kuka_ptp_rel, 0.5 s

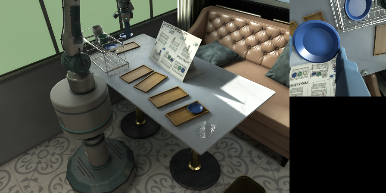R joints -12 7 112 4 57 44, 472 110 1046, 5 8 -100, 56 83 9, 87. Torso joints 120. Base. Camera -389 -1217 1717, 46 64 -62, 78 -63 -7

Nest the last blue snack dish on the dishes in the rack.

PTP_REL {A1 -11.94, A2 -2.37, A3 1.34, A4 2.95, A5 0.79, A6 -10.59}
GRIP(80.7)
